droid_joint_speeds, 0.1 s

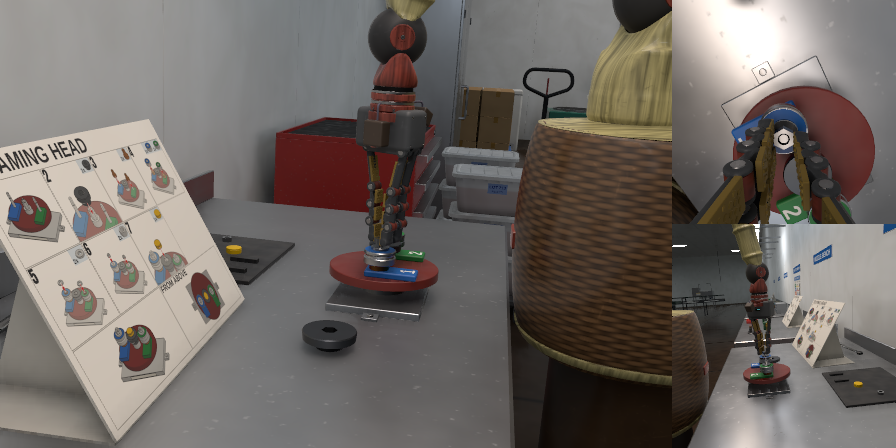R joints -17 8 47 111 0 13 -47, 395 112 120, 1 0 -100, 90 -43 1, 16. Torso joints 407. Camera 264 1150 373, 19 -95 -23, -98 -20 5

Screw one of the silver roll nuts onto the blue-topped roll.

[0.00, -0.02, 0.03, 0.00, 0.11, -0.02, 1.94, 0.94, 0.000]
